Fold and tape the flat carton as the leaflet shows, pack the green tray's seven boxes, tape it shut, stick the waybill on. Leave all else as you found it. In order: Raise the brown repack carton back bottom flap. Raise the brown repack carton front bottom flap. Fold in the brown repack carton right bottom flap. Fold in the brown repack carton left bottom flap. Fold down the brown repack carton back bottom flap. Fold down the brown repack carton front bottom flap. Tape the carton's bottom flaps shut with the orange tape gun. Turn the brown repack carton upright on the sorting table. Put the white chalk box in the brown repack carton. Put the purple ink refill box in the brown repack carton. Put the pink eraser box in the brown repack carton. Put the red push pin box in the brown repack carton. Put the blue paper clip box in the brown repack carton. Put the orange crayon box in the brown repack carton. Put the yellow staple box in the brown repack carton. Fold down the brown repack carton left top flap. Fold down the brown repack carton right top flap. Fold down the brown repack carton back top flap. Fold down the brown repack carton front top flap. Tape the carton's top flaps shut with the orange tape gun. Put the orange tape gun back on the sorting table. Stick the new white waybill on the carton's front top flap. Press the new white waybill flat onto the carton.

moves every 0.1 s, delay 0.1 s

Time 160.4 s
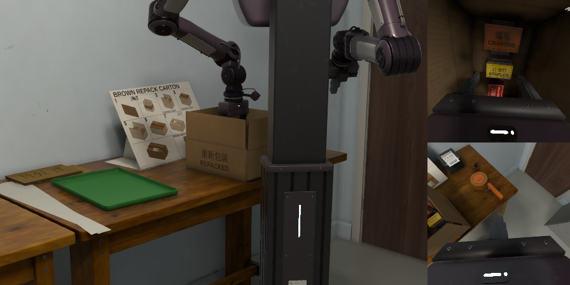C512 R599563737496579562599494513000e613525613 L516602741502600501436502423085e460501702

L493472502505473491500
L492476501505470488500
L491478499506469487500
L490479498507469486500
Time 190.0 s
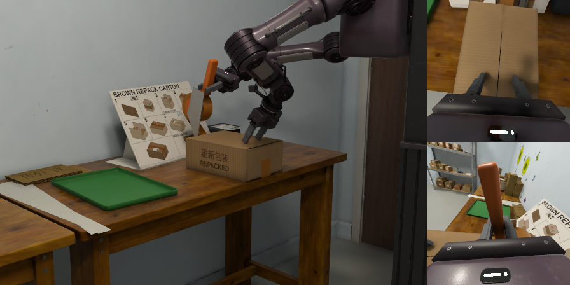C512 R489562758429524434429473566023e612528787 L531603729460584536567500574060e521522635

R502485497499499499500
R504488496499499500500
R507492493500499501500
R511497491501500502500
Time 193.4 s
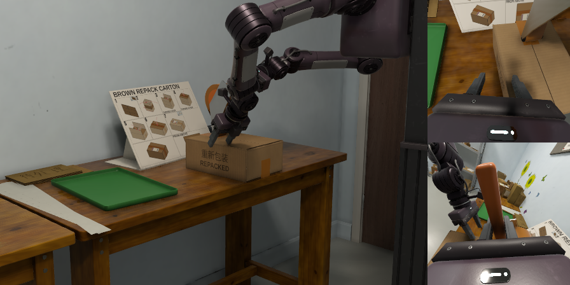C512 R515558734425521437437449558023e642540789 L503603715466576555584499554060e521507613

R529513475503500502500
R530512475503499502500
R531513474504499502500
R530513474504500503500
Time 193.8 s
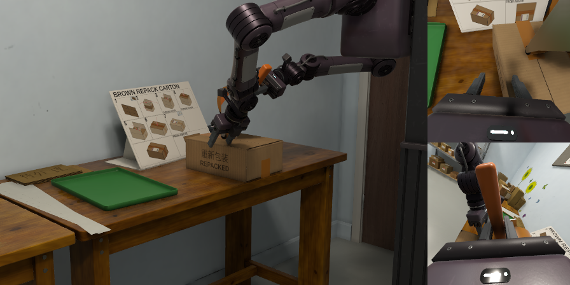C512 R527561723423519439442438554023e653542787 L503603715466576556584498554060e521507613

R530512474503500503500
R530513475504499503500
R529514475504499503500
R529515475505499504500
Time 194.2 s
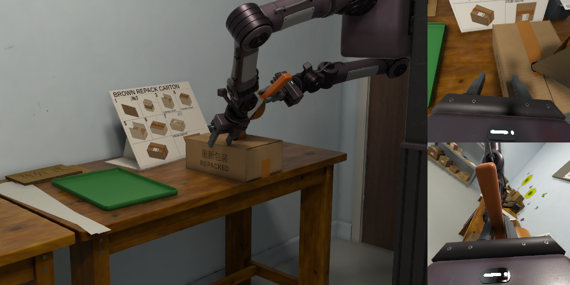C512 R540564712421517441449428548023e663542783 L503603715466576556584498554060e521507613

R529516475505500504500
R529515475504500504500
R530515474504499503500
R530515474505499503500
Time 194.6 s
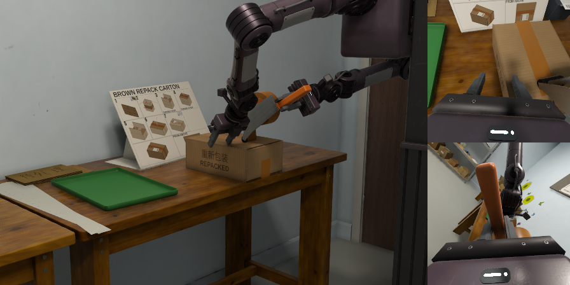C512 R552569701419513442458418540023e672543779 L503603715466576556584498554060e521507613

R529515475505499504500
R527514477505500505500
R523513480505500505500
R518511484505499505500
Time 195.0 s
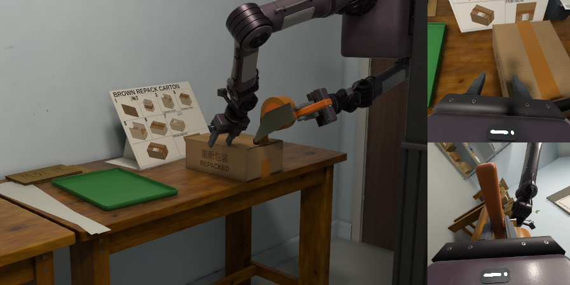C512 R564575690418510444468410531023e678543774 L503603715466576556584498554060e521507613

R513510489506499505500
R509509493505500505500
R507508494504500505500
R506510495503500504500
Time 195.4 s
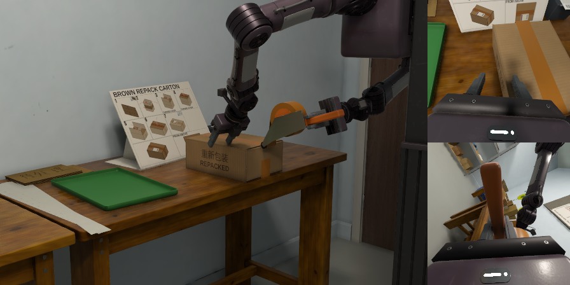C512 R570580684418509444475406522022e680544770 L503603715466576556584498554060e521507613

R504511497502500503500
R501510500
R498507503
R496503505
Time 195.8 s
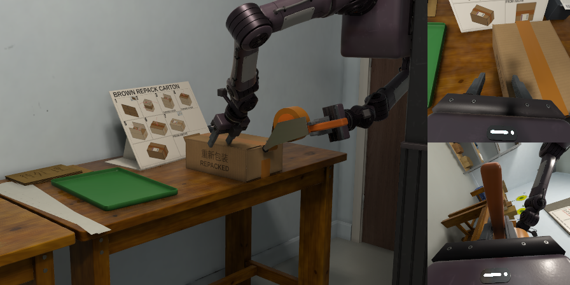C512 R572585683417507444478405520022e680546768 L503603715466576556584498554060e521507613

R496498505
R496497505
R496497505
R496498505
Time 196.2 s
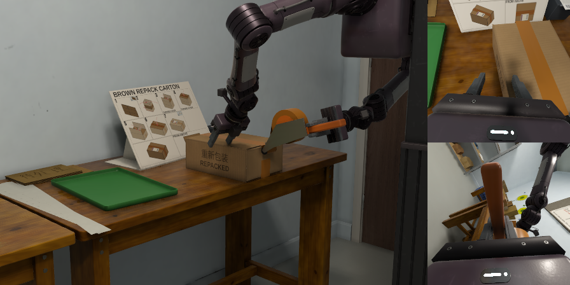C512 R571585684418508444477405521022e679546769 L503603715466576556584498554060e521507613

hold
L502510499
hold
L502510499497500501500
R497501504
